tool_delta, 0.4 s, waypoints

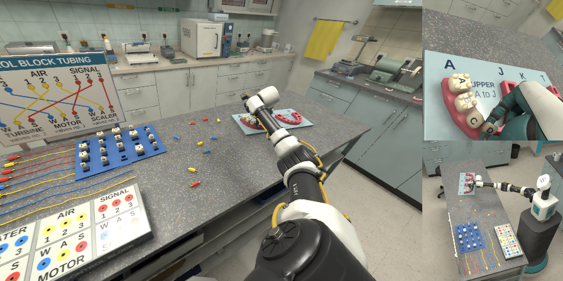R 276 459 725, 1 100 2, 37 -2 93, 3, tips 17 34 124, 17 58 125, 6 45 63, -10 43 56, -22 42 51. Base. Head -46 35. Camera 1385, 4 63 77, 100 -6 0

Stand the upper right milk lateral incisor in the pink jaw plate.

R500499493500500500503t500497500i499504500m500500500r500499500l500500500 B500500500
